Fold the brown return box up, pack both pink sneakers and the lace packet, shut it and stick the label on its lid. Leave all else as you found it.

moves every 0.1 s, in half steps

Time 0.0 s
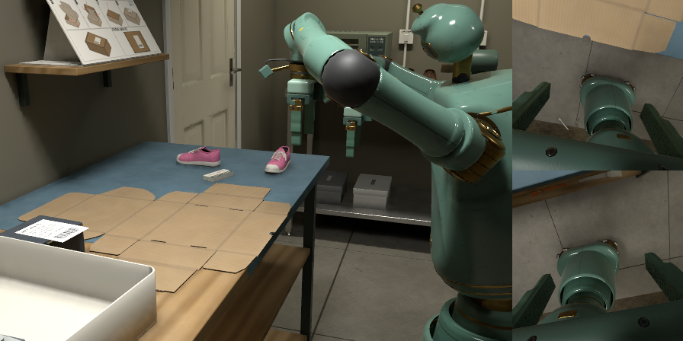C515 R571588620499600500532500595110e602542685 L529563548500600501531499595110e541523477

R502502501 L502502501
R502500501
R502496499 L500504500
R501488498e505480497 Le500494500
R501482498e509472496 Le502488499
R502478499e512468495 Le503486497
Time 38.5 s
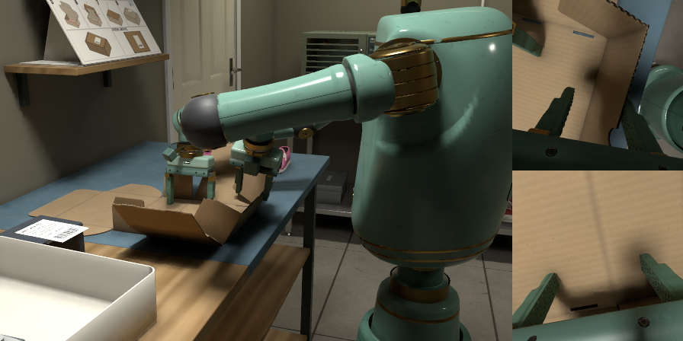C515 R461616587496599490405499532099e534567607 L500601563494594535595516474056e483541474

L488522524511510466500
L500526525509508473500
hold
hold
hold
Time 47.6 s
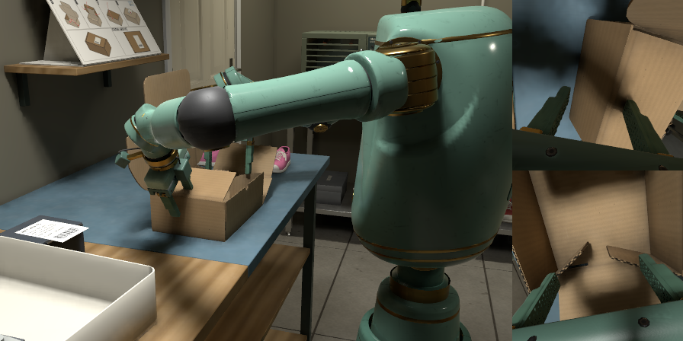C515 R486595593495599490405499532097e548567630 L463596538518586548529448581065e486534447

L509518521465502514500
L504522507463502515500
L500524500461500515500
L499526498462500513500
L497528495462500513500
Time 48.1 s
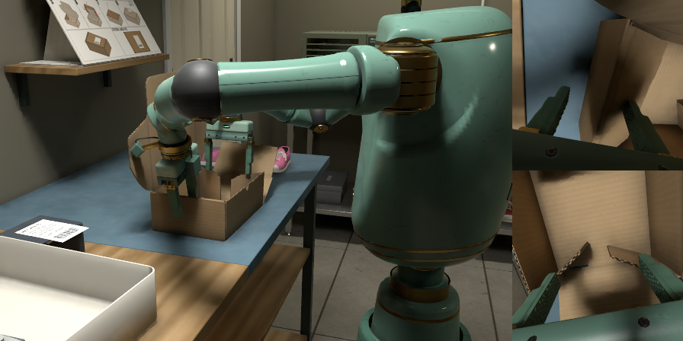C515 R486595593496599489405499532096e548567630 L464600540507598519534480592066e482527462

L494532490463500513500e495474567
L493536486470500511500e497488549
L494540484479500509500e500502531
L494542484e500512515
L493540486
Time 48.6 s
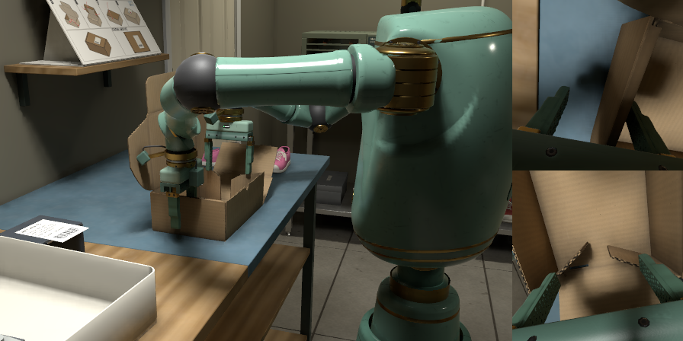C515 R486595593495599489405499532096e548567630 L463608538500600501535499594067e481525473

L495528488
hold
hold
hold
L497516495496502501460
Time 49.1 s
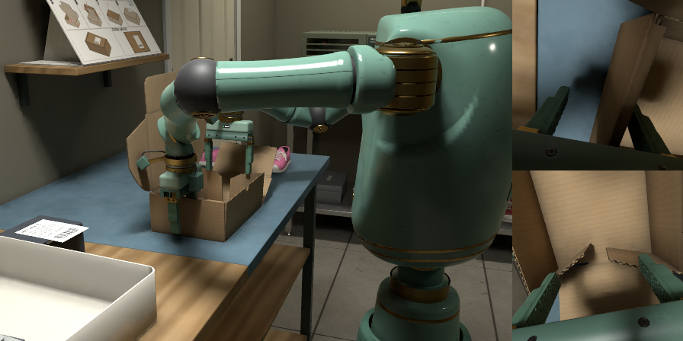C515 R486595592496599489405499532096e547567630 L463610538500600502535498594067e481527473

L499520498496502501460
L499518496498500501460
L494514490498500501461
hold
hold
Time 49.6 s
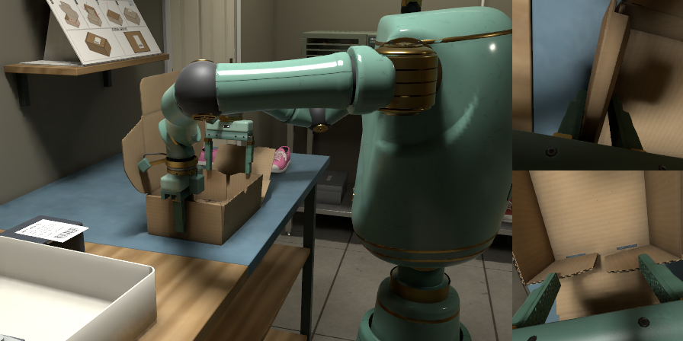C515 R486595592496599489405499532096e547567630 L463612538500600502535498594026e481528473

hold
hold
hold
hold
hold
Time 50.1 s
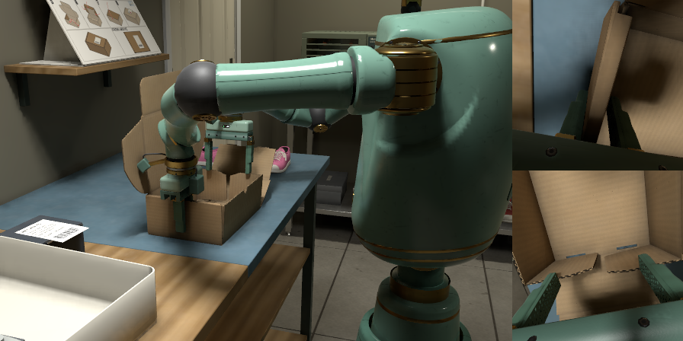C515 R486595592496599489405499532096e547567630 L463612538501600502535498594025e481528473

hold
hold
L495510495496500501504
hold
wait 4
L495510495496500501490
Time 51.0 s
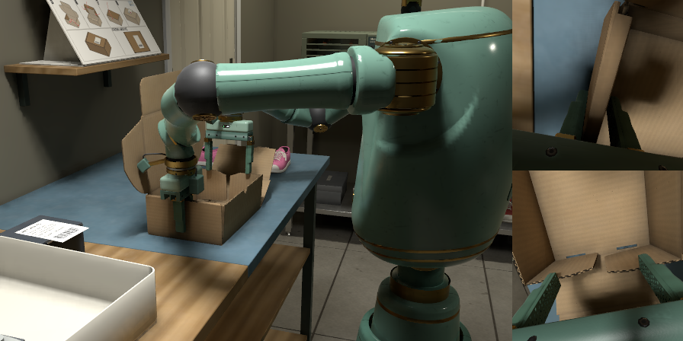C515 R486595592496599489405499532096e547567630 L463612538501600502535498594025e481528473

hold
hold
hold
hold
hold
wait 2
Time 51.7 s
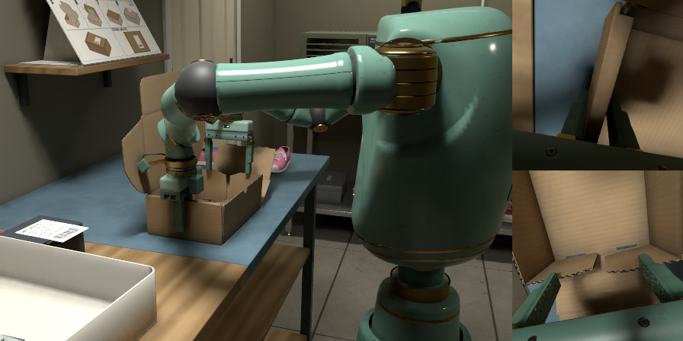C515 R486595592496599489405499532096e547567630 L463612538501600502535498594023e481528473

L497510495498502501506
hold
hold
hold
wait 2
L497510495498500501490
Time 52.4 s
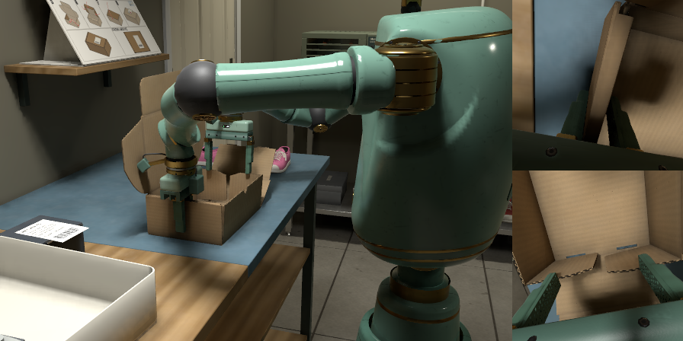C515 R486595592496599489405499532096e547567630 L463612538501600501535498594023e481528473

hold
hold
hold
hold
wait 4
L497510497496500501490
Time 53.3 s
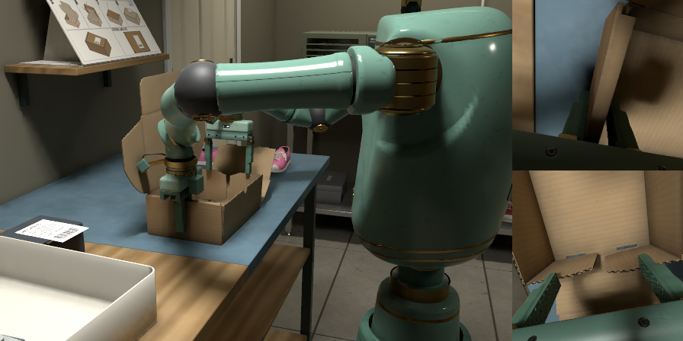C515 R486595592496599489405499532096e547567630 L463612538501600502535498594021e481528473

hold
hold
hold
hold
hold
L499510498498502501510
